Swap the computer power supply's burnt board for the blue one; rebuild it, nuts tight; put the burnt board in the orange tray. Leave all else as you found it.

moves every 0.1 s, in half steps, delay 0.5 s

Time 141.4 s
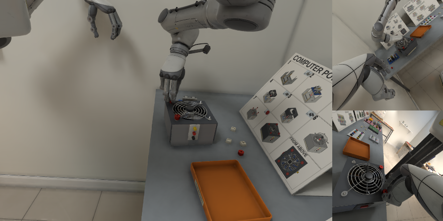C530 R514584410498600496456495410011t516536634i525563635m507562635r489546560e542504359 L447544456500600500401500510049t513482634i525416635m506416635r489416631e356542432

R500498496502610502500t499496500m500507500r500499506e546510396
R500498496502610502500t500499500
R502498496502608502500r500499506
R500498496504606502500r501499505
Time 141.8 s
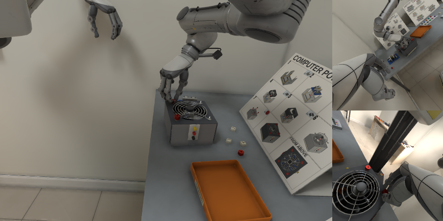C530 R514584409497600498411496455014t516535634i525565635m507564636r489546560e549506347 L448544456500600500401500510049t513482634i525416635m506416635r489416631e356542432

R498498498504604502500i500501500r501498504e496550404
R494496498504604502500m500499500r500499503
R492496498504606500500
R494496498506610500500i500500501r500500501
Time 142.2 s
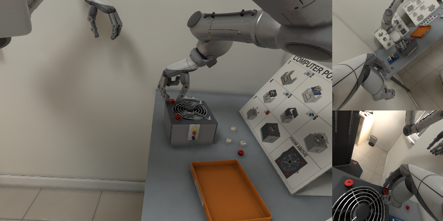C530 R514584409497600500405497530023t515531634i525569635m507571635r489545566e559508327 L447544456500600500401500510049t513482634i525416635m506416635r489416631e356542432

R498498500506610498500
R500498500504610498500
R498498500502610498500
R498498500500610496500
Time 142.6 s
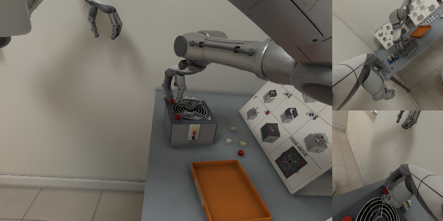C530 R514584409498600501450498587023t515531634i525570635m507570635r489543571e559517308 L448544456500600500401500510049t513482634i525416635m506416635r489416631e356542432

R498498500500610496500
R498498498500608496500e381550579
R498500498500604498500
R498498498500570496500
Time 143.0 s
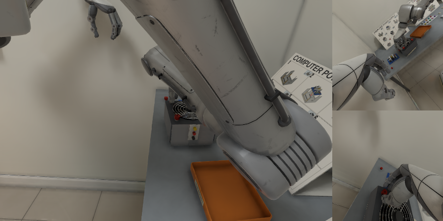C530 R514584409500600504525496597023t515531634i525570636m507570635r489543571e538544299 L447544456500600500401500510049t513482634i525416635m506416635r489416631e356542432

R498498498498530496500
hold
R502498496500502500500
hold
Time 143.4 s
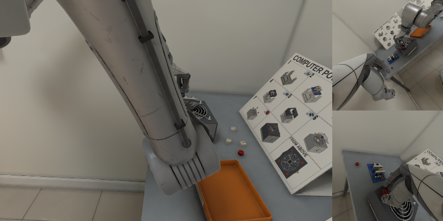C530 R514584409503600503585496552022t515531634i525570636m507570635r489543571e511559310 L447544456500600500401500510049t513482634i525416635m506416635r489416631e357542432

R498498498500500500500i500497499m500499500
R498502500500498500500t501504500i500494499m500495500
R500504498500496500500i500494500
R502502496500494500500m500495500
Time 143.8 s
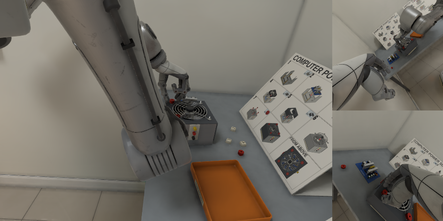C530 R514584409504600501595495532022t515532634i525570636m507570635r489543571e502561317 L447544456500600500401500510049t513482634i525416635m506416635r489416631e357542432

R502500496500494500500t500499500i500496500m500495500
R502500498500492500500t500502499i500499499m500499499
R500500498500486500500t500507499i500498499m500499499r500500498e520494489
R500498498502466500500t500507499i500499499r500500497
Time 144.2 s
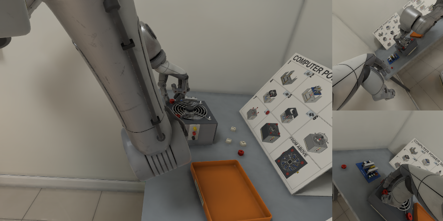C530 R514584410504600501594496533017t516533634i525566635m507567635r489543571e502561318 L447544456500600500401500510049t513482634i525416635m506416635r489416631e357542432

R502498496502444500500t500505499r500500497
R504500496500420500500t500505498r500500497e591472440
R504500496500402500500t500506498i499499500m500498499r500500497
R504498496500392502500t500507498i499498500r500500497
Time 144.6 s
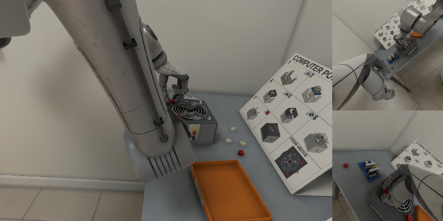C530 R514585410504600501592496538013t516534634i525563635m507563635r489543571e503561316 L447544456500600500401500510049t513482634i525416635m506416635r489416631e357542432

R502498496502390504500t500509498i499497499m500498499r500500497e634412455
R502498498502388504500t500509497i499496498m500498499r500501497
R502498498502390502500t500509497r500501497
R502496498500392504500t500510497i500496499m500496499r500501497
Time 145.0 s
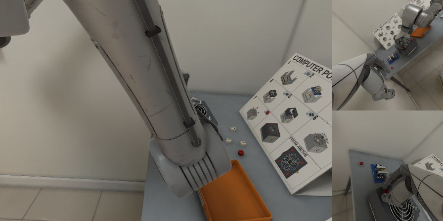C530 R514585410504600503566496575012t516535634i526562635m507563634r489544567e515558308 L447544456500600500401500510049t513482634i525416635m506416635r489416631e357542432

R502498498500394504500t500510498r500501498
R504496500500398504500t500509498e571358587
R506496500500402502500t500509498r500502499
R504498500498398502500t500509498
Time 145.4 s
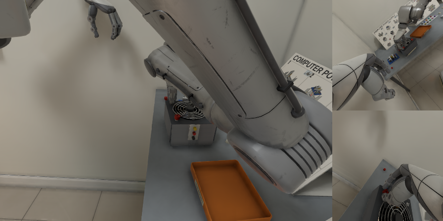C530 R514585409501600504493496600011t516536634i525562634m507563634r489544564e541541299 L447544456500600500401500510049t513482634i525416635m506416635r489416631e357542432

R502498500498394502500t500508498i499495498
R498496500498390504500t499506498m500494497
R498498500498388502500t499507498
R496498500498390502500t499507498
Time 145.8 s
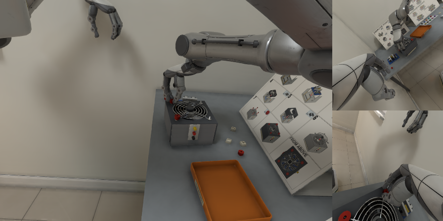C530 R514585409498600503428497569010t516537634i526562635m507563635r489545561e561513311 L448544456500600500401500510049t513482634i525416635m506416635r489416631e356542432

R496496500496390500500t499508498
R498496498496390498500t500508498m500496499e436488605
R498498498498390498500t500509497
R498498498498402498500t500509497i499497499
